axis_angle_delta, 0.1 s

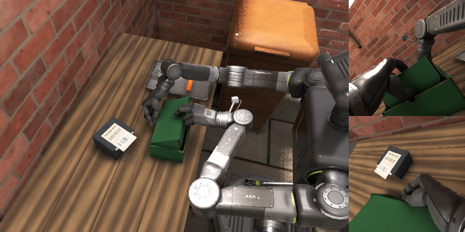R 624 -34 67, -35 72 -59, 88 5 -47, 0, tips 15 44 124, 24 52 126, 6 53 125, -10 41 61, -21 40 55. L 508 -46 124, 69 2 -72, -72 -4 -69, 48, tips 15 -16 124, 24 -79 125, 6 -79 125, -9 -40 62, -21 -39 55. Base. Camera 416 543 935, 13 -58 -80, -97 -25 3

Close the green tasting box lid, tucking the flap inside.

right position: 0.0 0.0 0.0; thumb: 0.1 0.3 -0.1; index: -0.1 -0.3 -0.1; middle: 0.0 -0.1 0.0; ring: 0.0 0.0 0.0; little: 0.0 0.0 0.0
left position: -0.4 0.1 -0.1; rotation: -0.49 0.77 -0.40 5.0; gripper: 5.0; thumb: 0.0 0.2 0.0; index: 0.0 -0.2 0.0; middle: 0.0 -0.2 0.0; ring: 0.0 0.0 0.1; little: 0.0 0.0 0.1
base: 0.0 0.0 0.0
